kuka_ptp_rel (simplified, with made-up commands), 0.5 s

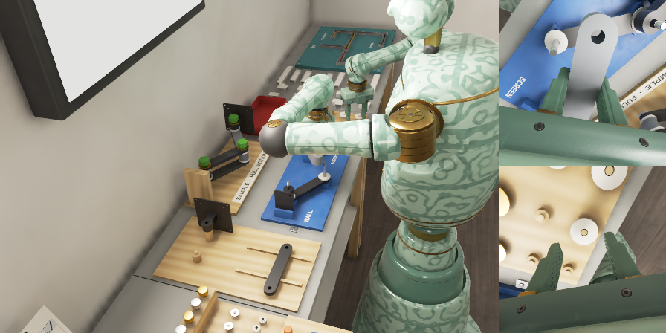R joints 12 75 -26 125 96 -100 -55, 330 -374 56, 0 0 -100, -80 -60 0, 51. L joints 90 13 -92 111 116 -115 81, 376 8 149, 8 7 -99, 82 57 10, 32. Torso joints 333. Base. Camera -27 1202 1018, 38 -71 -59, -91 -41 -8

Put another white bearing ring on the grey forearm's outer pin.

R: PTP_REL {A1 -0.43, A2 0.65, A3 0.25, A4 0.09, A5 0.01, A6 0.76, A7 -0.42}
L: PTP_REL {A1 -0.55, A2 -3.37, A3 0.23, A4 -2.62, A5 -0.19, A6 -0.71, A7 2.56}
L: GRIP(21.4)
